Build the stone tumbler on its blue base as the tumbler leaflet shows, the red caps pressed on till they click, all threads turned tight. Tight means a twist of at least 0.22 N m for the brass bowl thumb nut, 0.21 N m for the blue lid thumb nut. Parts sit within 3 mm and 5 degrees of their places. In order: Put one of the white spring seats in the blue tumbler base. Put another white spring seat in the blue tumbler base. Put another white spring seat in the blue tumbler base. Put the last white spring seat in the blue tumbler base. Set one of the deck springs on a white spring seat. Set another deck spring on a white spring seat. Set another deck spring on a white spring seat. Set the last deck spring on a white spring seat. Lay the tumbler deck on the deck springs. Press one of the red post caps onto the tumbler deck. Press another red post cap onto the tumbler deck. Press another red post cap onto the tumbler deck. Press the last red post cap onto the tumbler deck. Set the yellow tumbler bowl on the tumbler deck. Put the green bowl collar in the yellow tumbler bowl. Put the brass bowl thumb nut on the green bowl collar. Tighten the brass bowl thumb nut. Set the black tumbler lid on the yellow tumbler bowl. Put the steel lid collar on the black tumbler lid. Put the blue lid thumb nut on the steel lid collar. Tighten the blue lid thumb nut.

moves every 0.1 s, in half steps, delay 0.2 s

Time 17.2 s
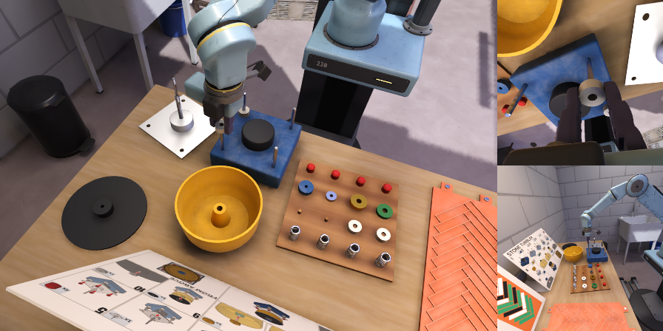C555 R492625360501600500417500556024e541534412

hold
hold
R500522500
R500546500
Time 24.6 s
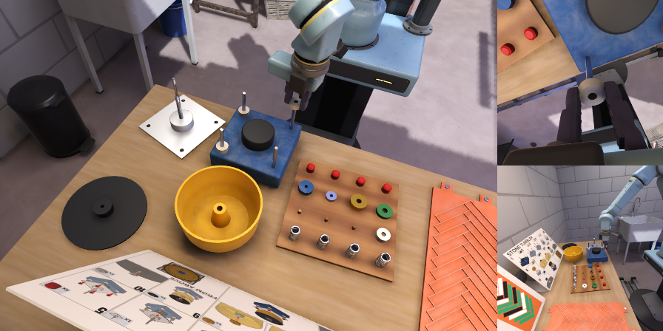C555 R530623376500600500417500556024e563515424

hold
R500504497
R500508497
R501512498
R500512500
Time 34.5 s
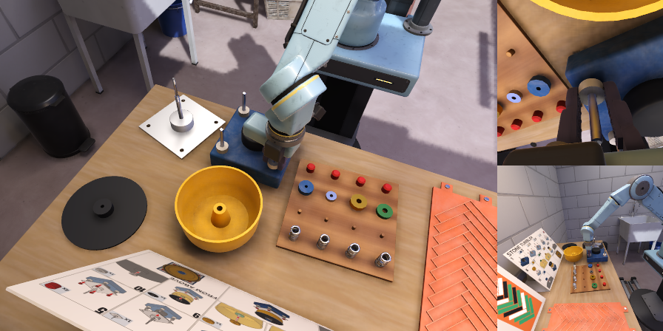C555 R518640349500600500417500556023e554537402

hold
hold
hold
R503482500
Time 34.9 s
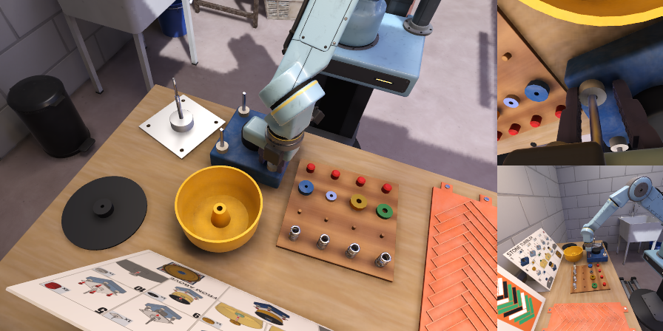C555 R518641349500600500418500557032e553538401

R504460498
R504438498
R500428497
R501434493500504500500
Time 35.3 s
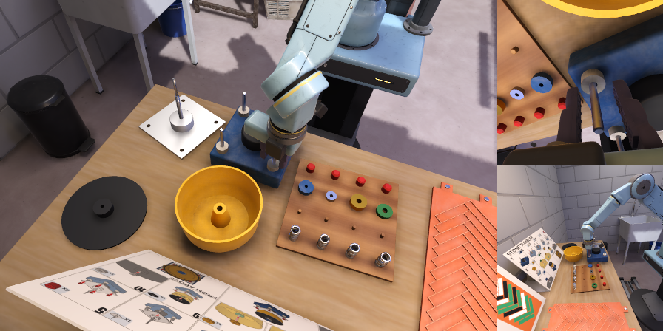C555 R519635349500600500417500556032e554536403

R503450480500512500497
R509476452500522500500
R513498421500532500495
R516524401500540500500
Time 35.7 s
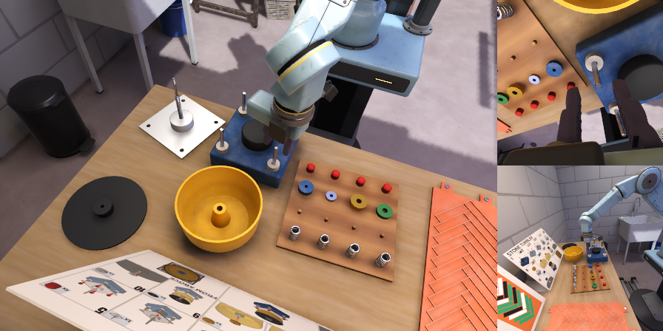C555 R520622345500600500421500562030e557531406

R518540392500546500500
R517554399500548500500
R514564413500544500500
R510560442498534499500
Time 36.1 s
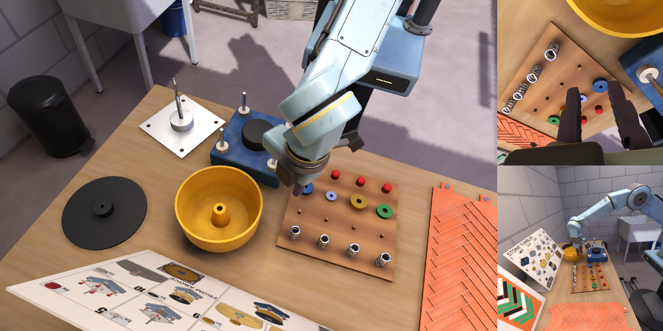C555 R523628324500600500444500583027e560545393

R505548471497522500500
R500524490497512500500
R500508497
hold
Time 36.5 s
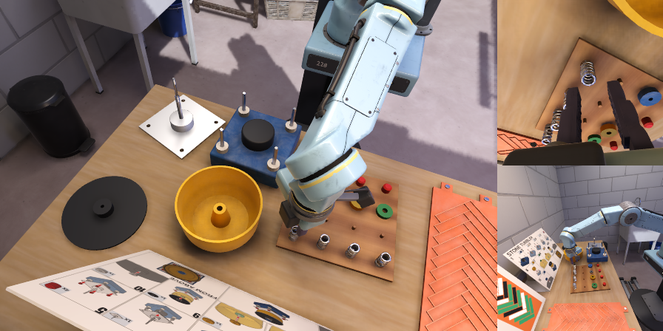C555 R526639313500600500464500593027e561564384

hold
R500512500
R500526500
R500536500
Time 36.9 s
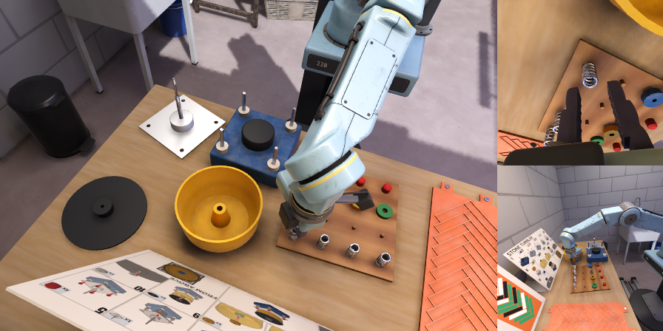C555 R526640313500600500465501594027e560564384

R502534501500500500496
R500526503
R499520504
hold
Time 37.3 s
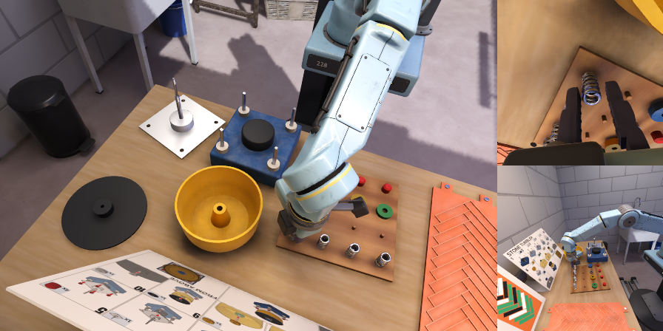C555 R526647313500600500465500594023e560567382

hold
hold
R500500500500500500477
hold
hold
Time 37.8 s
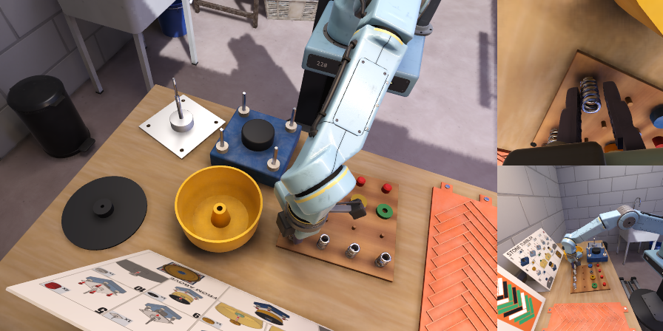C555 R525648314500600500465500594023e560568382

hold
hold
hold
hold
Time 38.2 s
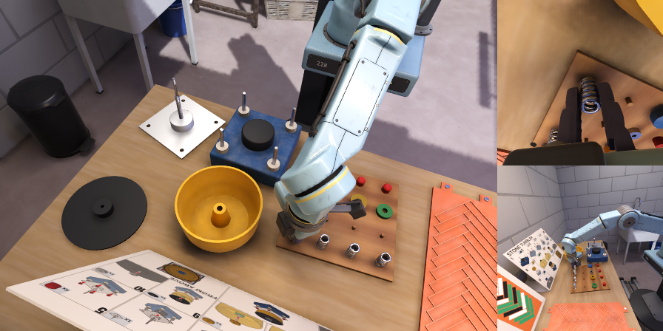C555 R525649314500600500465500594018e560568382

hold
R500482500
R499460504500496500500
R496436515500490500500
R492424527500486500500
R485420549500482500500
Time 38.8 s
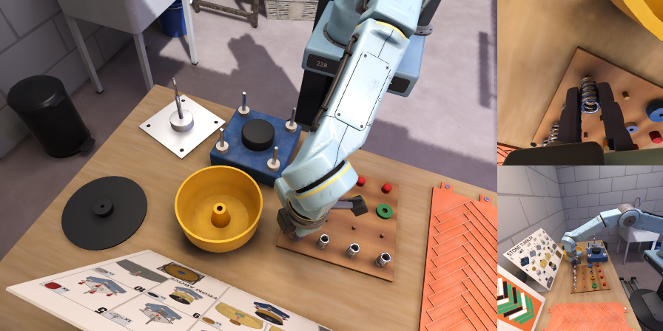C555 R525644314500600500464501593018e560565383

R479424570501480498500e503412548
R474436589501478498500
R471446599502476501500
R468454610502476501500
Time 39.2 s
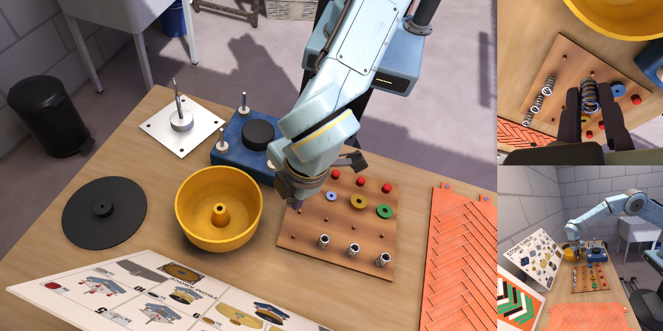C555 R522628324501600499452501588018e560549391

R468466610500478500500
R466474613500478500500
R466480613500478500500
R468488614503476500500
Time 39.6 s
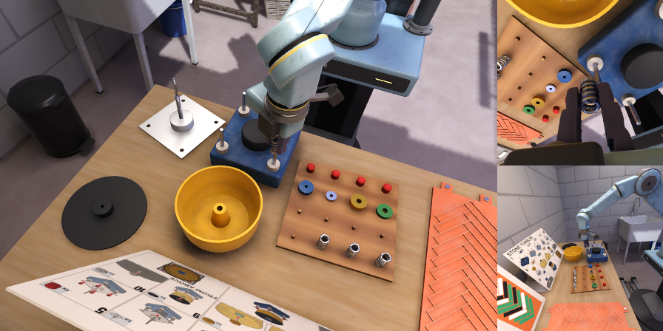C555 R515618347500600499437501578018e558530407

R468496614503478500500
R468506607500478500500
R472516595500480500500
R480522565500486500500
